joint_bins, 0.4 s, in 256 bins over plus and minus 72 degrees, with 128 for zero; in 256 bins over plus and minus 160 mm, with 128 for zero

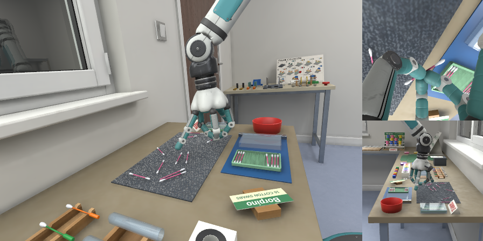R joints -23 36 103 2 47 -140, 527 202 46, -10 -2 -99, -94 32 9, 0, tips 0 -7 133, 110 -36 132, 6 6 134, -7 7 134, -109 -35 133. Torso joints 588. Base. Camera 300 669 246, 57 -78 -25, -82 -57 -11

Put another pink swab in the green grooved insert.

116 123 145 122 121 104 0 128 128 128 128 128 128 128 128 128 128 128 128 128 128 128 128 128 128 128
